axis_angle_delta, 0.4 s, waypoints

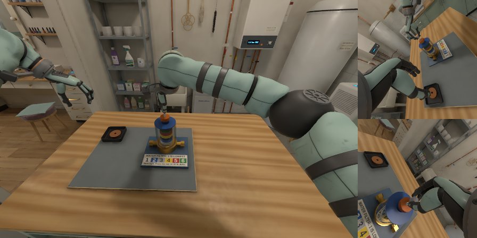R 598 75 227, 0 0 -100, 94 34 0, 10, tips 13 27 104, 18 50 105, 4 49 105. L 570 372 270, 0 0 -100, -42 91 0, 48, tips 13 -9 105, 18 -69 106, 4 -70 105. Base. Head 1 28. Camera 151 4 499, 81 2 -58, 2 -100 0

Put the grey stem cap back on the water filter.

right position: -0.1 -0.2 -0.3; rotation: 0.99 -0.10 0.07 0.1; gripper: 0.0; thumb: 0.1 1.0 -0.3; index: -0.1 -0.5 -0.2; middle: 0.0 -0.4 -0.1
left position: 0.0 -0.1 0.0; gripper: 4.8; thumb: 0.0 0.0 0.0; index: 0.0 -0.1 0.0; middle: 0.0 0.0 0.0
base: 0.0 0.0 0.0
